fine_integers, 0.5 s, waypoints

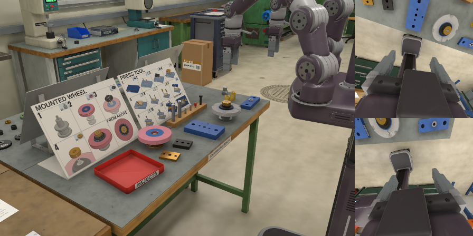R 300 -289 350, 0 0 -100, 0 -100 0, 94. L 416 8 345, 0 0 -100, 0 -100 0, 94. Base. Camera -10 1315 711, 42 -81 -42, -89 -46 0
30016,-28877,34990,-31383,0,61,9400,41553,763,34457,-31383,2,52,9400,0,0,0

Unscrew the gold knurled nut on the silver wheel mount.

29885,-28724,35077,-31410,-2,15,9400,41423,910,34518,-31409,2,14,9400,3094,-5479,522
